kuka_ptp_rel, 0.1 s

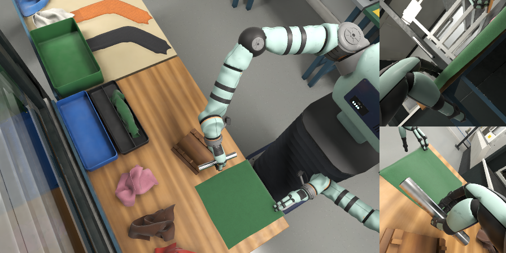R joints 92 47 -120 76 -23 37 82, 521 -151 875, 0 0 -100, 14 99 0, 16, tips 13 27 103, 18 54 105, 3 55 105. L joints 19 32 -82 96 -43 -96 142, 367 107 774, 77 -1 -64, -64 1 -77, 80, tips 13 7 104, 18 -85 105, 3 -86 105. Torso joints 293. Base. Camera 854 40 1938, -27 -31 -91, -86 49 8

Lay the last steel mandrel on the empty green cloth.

R: PTP_REL {A1 1.11, A2 -0.10, A3 -1.13, A4 2.56, A5 1.54, A6 -4.58, A7 4.15}
R: GRIP(0.9)
L: GRIP(64.9)
